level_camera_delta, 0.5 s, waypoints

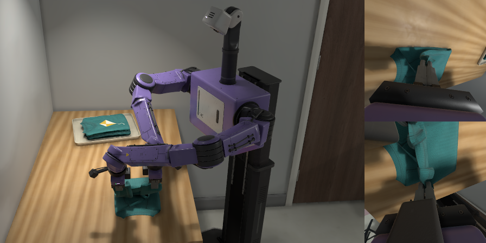R -82 968 1347, -3 95 31, -11 -31 95, 7. L -218 970 1329, -4 91 42, -10 -42 90, 4. Base. Camera 1069, 1 46 89, 100 -3 0

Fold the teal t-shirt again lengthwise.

R502551488504500501497 L503551488506500501497 B500500500
